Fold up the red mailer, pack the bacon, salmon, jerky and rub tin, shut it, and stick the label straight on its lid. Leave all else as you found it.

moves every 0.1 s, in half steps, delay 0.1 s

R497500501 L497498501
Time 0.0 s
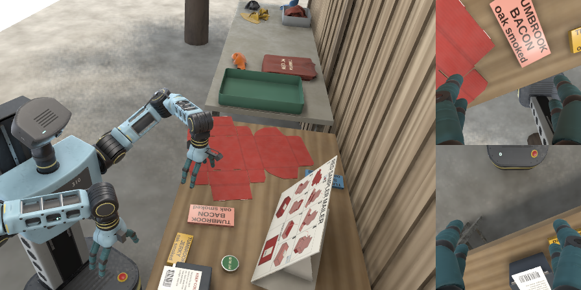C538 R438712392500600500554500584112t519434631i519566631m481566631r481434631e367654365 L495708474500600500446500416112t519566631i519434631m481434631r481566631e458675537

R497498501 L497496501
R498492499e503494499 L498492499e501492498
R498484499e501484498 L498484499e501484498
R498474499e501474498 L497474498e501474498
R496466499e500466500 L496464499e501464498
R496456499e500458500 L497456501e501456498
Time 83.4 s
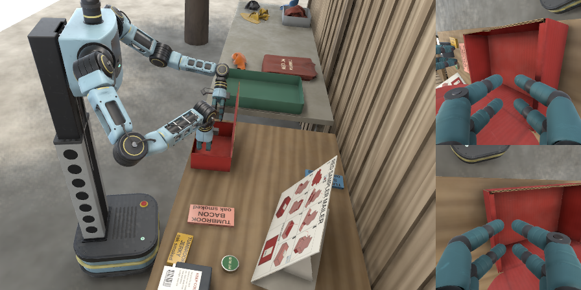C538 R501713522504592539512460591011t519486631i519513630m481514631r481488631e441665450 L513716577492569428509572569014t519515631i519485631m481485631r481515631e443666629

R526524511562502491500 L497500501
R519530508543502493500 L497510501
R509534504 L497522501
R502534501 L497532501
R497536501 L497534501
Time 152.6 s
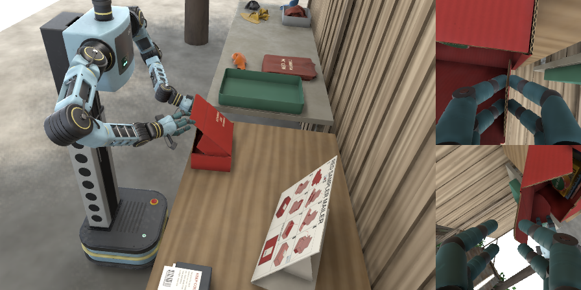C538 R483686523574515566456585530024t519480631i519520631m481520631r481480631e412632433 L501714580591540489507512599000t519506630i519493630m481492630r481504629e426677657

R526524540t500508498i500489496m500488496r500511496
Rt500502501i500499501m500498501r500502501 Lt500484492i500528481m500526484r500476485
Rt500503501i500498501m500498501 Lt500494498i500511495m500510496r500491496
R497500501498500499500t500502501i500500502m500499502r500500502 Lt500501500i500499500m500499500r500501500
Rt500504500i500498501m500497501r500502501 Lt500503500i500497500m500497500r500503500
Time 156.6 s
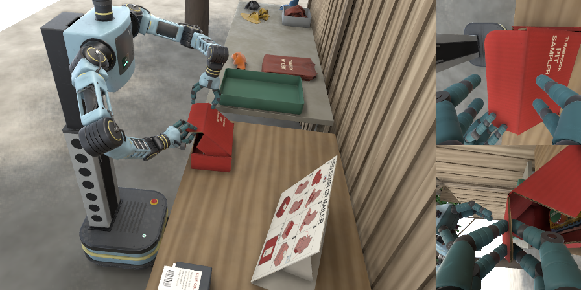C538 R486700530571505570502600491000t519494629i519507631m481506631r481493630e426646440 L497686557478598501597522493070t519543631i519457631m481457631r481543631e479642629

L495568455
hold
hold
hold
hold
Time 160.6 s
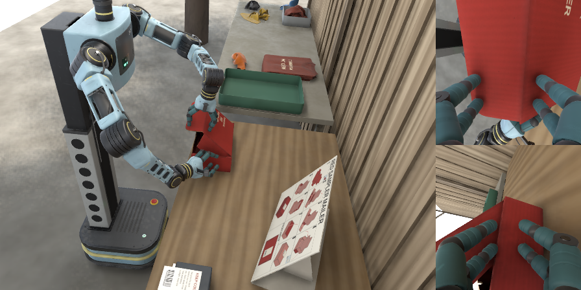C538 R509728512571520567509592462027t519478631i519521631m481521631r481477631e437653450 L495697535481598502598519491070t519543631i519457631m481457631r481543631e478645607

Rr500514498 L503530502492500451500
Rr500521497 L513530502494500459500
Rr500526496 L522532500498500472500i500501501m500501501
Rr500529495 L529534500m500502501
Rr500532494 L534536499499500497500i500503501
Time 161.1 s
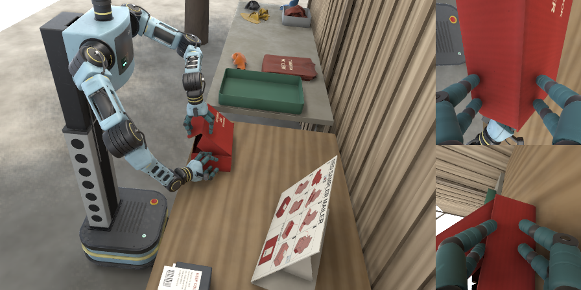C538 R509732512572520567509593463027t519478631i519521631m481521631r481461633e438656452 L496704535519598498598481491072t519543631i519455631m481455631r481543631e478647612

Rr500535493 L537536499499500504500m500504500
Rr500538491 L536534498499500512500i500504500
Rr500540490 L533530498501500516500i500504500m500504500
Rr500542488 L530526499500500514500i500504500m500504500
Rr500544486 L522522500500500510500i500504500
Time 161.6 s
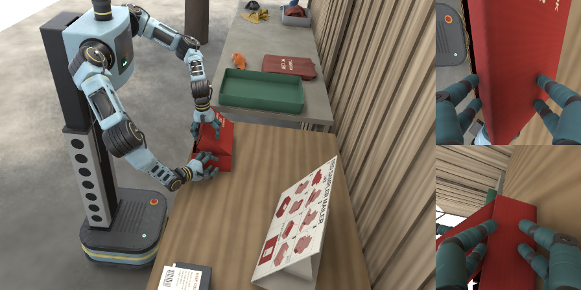C538 R509731512572519567509593464027t519478631i519521631m481521631r481463633e438655452 L502711534516599499598484491072t519543631i519455631m481456631r481543631e477648609

Rr500546484 L513522502i500506500m500506500
Rr500547483 L503520502499500497500t500496500r500494500
Rr500548481 L493522503498500492500t500492500i500512500m500512500r500489500
Rr500549479 L483522503498500489500
L478522504500498490500
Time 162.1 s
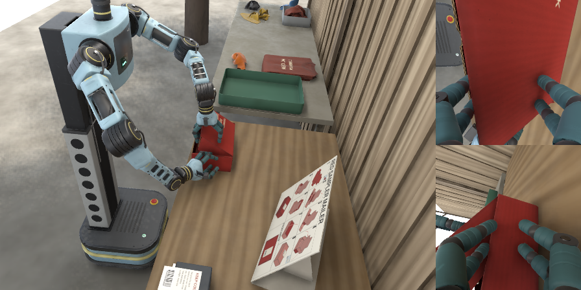C538 R509731513572519567509593464027t519478631i519521631m481521631r481466633e438655452 L504714534514599499599486491076t519544630i519452631m481452631r481544630e476649607

L473520504500498493500
L476518503499500497500
Li500509501m500510501
L489508502i500506500m500507500
hold
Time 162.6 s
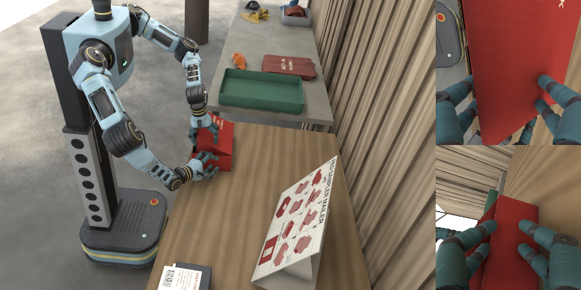C538 R509731513572519567509593465027t519478631i519521631m481521631r481467633e438655452 L501717534521598498597479492072t519545630i519457631m481457631r481545630e476651610

L494504501t500493501i500504500m500504500r500490501
Lt500494500i500501500m500502500r500492500
R497514501 Lt500496500m500501500r500495500
R499492502 L494504501502500508500t500499500i500501500m500501500r500498500
R500468500r500548479 L493506503501500513500t500502500i500499500m500499500r500502500
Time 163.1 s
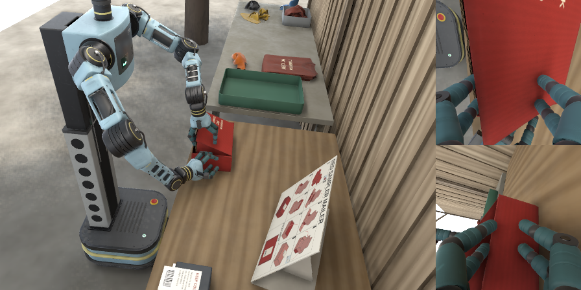C538 R509731513572519567509593465027t519478631i519521631m481521631r481467633e438655452 L500717534521598498597479491071t519544631i519457631m481457631r481545631e476652610

R500452483493498500500 L492506504501498516500t500503500i500498500m500498500r500503500
R497448462 L492506504500498517500t500501500i500500501m500500501r500501500
R496446449r500525484 L492508504501498516500t500501500i500499500m500499500r500501500
R495444451r500487507 L487510505501500513500t500505500i500494500m500494500r500505500
R494458467r500471515 L485512507500500510500t500508501i500492500m500492500r500508501
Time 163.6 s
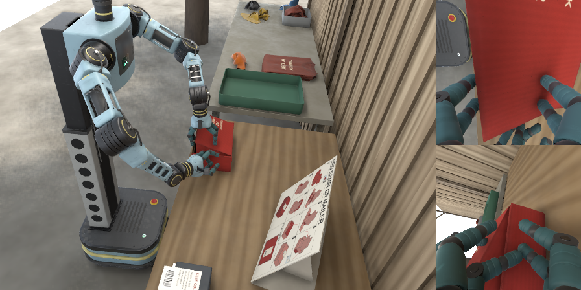C538 R509723509571521567509592462027t519478631i519521631m481521631r481510616e434647445 L499718534513599499599487492078t519548630i519454631m481454631r481549630e475652609

Rr500469515 L484512506502500508500t500506501i500495500m500495500r500506501
Rr500479508 L487516505500500510500t500507501i500494500m500494500r500508501e499500494
L488520504500500510500t500505500m500495499r500506500
L489524505502500508500t500504500i500496500m500496500r500505500
L491524503
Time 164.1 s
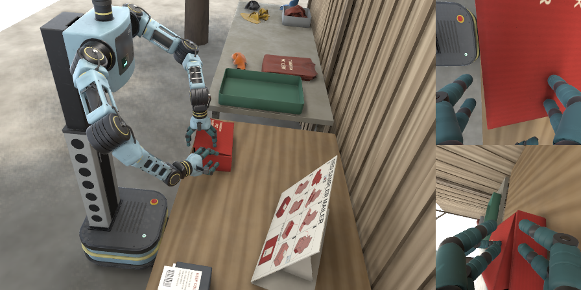C538 R508717503571521567509592461027t519478631i519521631m481521631r481481630e432643442 L496721535506600499599494492098t518559631i519445632m481445631r481560631e475653609

Lt500498501i500502500m500503501r500496501
Lt500491502i500512502m500512502r500486503
Lt500483503i500523502m500523502r500474504
Lt500477502i500530500m500530500r500465502
Lt500485501i500518500m500518500r500475501
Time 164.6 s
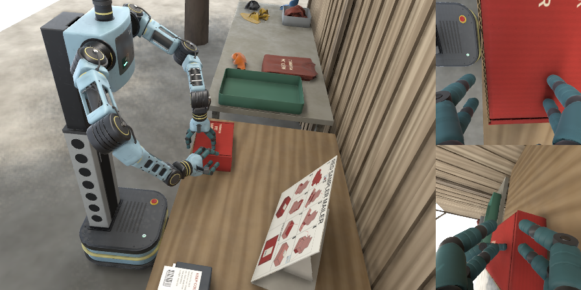C538 R509717504571521567509592462027t519478631i519521631m481521631r481479631e432643442 L496723535505600500600495492085t518554632i519453633m481454633r481554633e474653608

L495506504499500504500t500492499i500509498m500510498r500484499
Lt500503498i500499498m500500498r500497498
Lt500506499i500496499m500497499r500501499
R502500501 Lt500503499i500500499m500502499r500498499
Lt500496499i500504499m500505499r500495499
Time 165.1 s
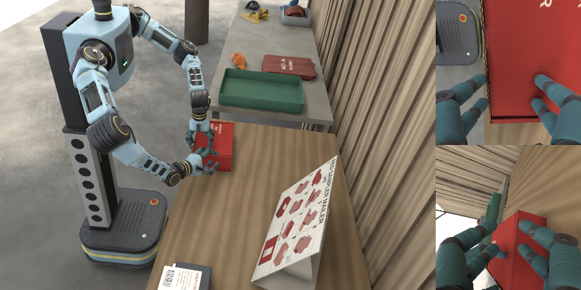C538 R508717504571521567509592462027t519478631i519521631m481521631r481479631e432643442 L495723535505600499600495492062t518541632i519464632m481464632r481541632e474653609

L498500503t500496499i500503499m500503499r500497499
L498468503i500501499m500502499r500499499
L498434503501496503500t500497500i500504499m500505499r500495500
L497410508495478507500t500493500i500509499m500510499r500490500
L499410516492458512500t500492499i500511498m500511498r500489499
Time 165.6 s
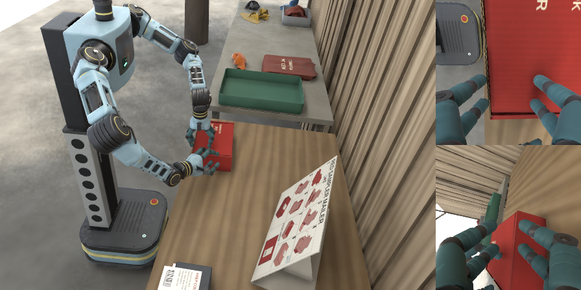C538 R509717503571521567509592462027t519478631i519521631m481521631r481479631e432643442 L496719535504600499600496492059t518540631i519465631m481466631r481538631e475652609

L508424530487444515500t500496500i500504500m500504500r500496500
L519438542486438517500t500488500i500511501m500511501r500488500
L530456552486436517500t500489500i500510501m500510501r500489500
L535468555486436517500t500488500i500511500m500510500r500488500
L538478555486436517500t500489500i500505500m500505500r500495500
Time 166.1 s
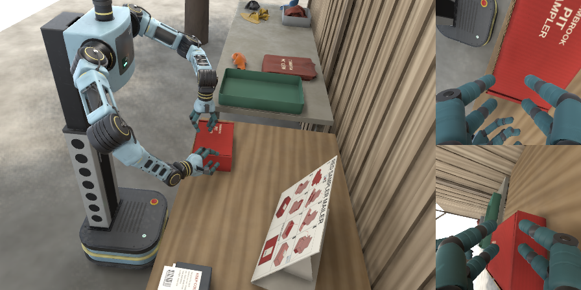C538 R509717503571521567509592462027t519478631i519521631m481521631r481479631e432643442 L498704541496599490595507530031t518526631i519478631m481479631r481524631e477650619

L534482550486440517500t500496500i500504500m500503500r500496500
L521490534492460512500t500496500r500496500
Lt500492497i500514495m500514495r500486495
L501498506499494502500t500498500i500501500m500501500r500498500
Lt500494498i500510497m500510497r500491497
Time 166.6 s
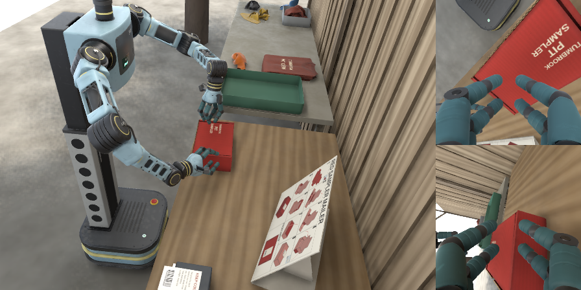C538 R509717504571521567509592462027t519478631i519521631m481521631r481479631e432643442 L504700549491598480577519560012t518515630i519487630m481487630r481514630e475651629

L499500502t500503502i500494502m500494502r500504502
Lr500504502
hold
L501498503500498500500i500497501
L506498509498488503500
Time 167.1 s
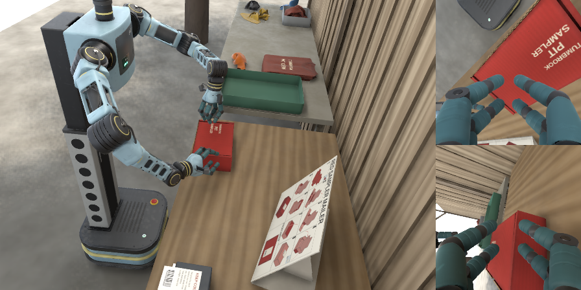C538 R509717503571521567509592462027t519478631i519521631m481521631r481479631e432643442 L504700549491598480577520561011t518515631i519487630m481487630r481513630e475651629

L517494524493468507500
L527492538489450512500
L533490544487440515500
L532492546486436517500
L533492544486436517500
